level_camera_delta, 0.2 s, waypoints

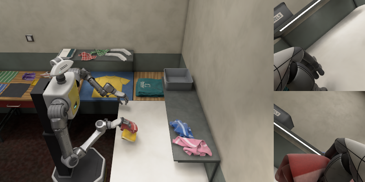R -64 1270 1204, 82 57 6, 57 -82 4, 20, tips 13 19 135, 26 54 136, 4 56 137, -12 59 131. L -130 1382 1611, 25 97 -4, -95 25 17, 28, tips 15 -29 134, 25 -73 136, 6 -73 135, -11 -73 131. Base. Camera 1485, 0 61 80, 100 0 0

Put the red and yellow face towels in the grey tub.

R516462509499501504485t505544487i493479490m501487493r500496498 L500500500500500500501t500500500i500499500m500500500r500501500 B500500500
